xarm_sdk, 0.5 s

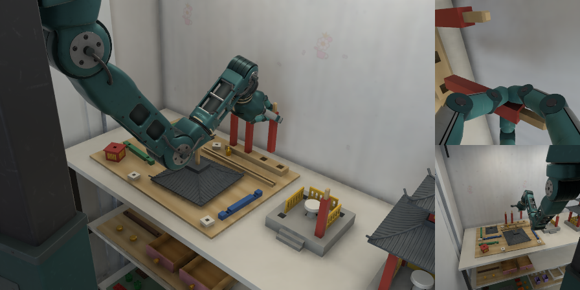R 628 -203 193, 74 -37 -56, 21 -66 72, 9, tips 0 -6 152, 6 3 152, -23 13 152. Base. Camera -465 -523 732, 79 36 -50, 42 -91 2
arm.set_servo_cartesian([628.0, -203.2, 192.5, 128.1, -24.5, 45.6])
arm.set_gripper_position(53)
arm.move_thumb(0.0, -6.1, 151.5)
arm.move_index(5.7, 3.3, 152.4)
arm.move_middle(-22.6, 13.0, 151.8)
base.move(0.0, 0.0, 0.0)

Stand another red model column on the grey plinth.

arm.set_servo_cartesian([588.1, -275.6, 224.1, 127.9, -24.7, 23.4])
arm.set_gripper_position(3)
arm.move_thumb(0.0, 11.1, 141.1)
arm.move_index(-17.6, -10.3, 134.9)
arm.move_middle(-0.6, 0.6, 140.5)
base.move(-0.1, 0.0, 0.0)
